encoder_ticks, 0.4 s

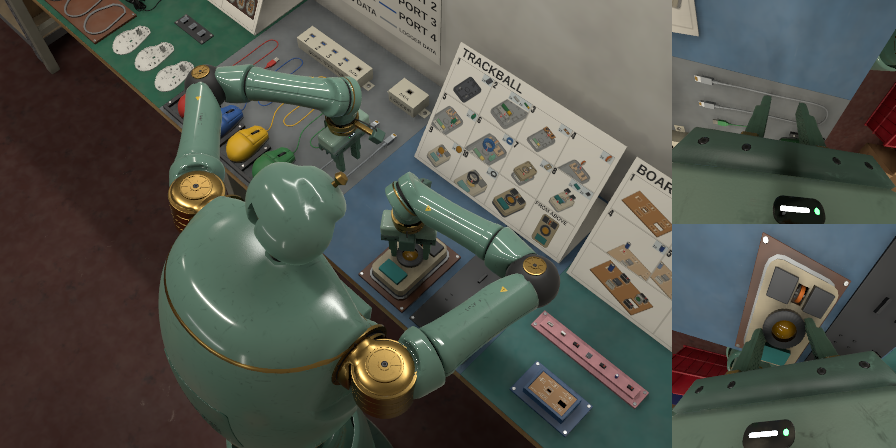R joints 97 14 -96 110 -128 103 28, 397 -2 62, 0 0 -100, 60 -80 0, 56. L joints 93 55 -80 119 126 -117 13, 449 237 116, 0 -1 -100, -100 -2 0, 36. Torso joints 247. Base. Camera -205 -614 1551, 31 44 -84, 72 -68 -9
3156,2209,959,3305,588,3217,2369,56,3108,2675,1142,3402,3486,721,2201,36,247,0,0,2048

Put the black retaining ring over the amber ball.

3128,2216,983,3310,551,3247,2557,46,3108,2674,1142,3402,3486,721,2202,36,247,0,0,2048
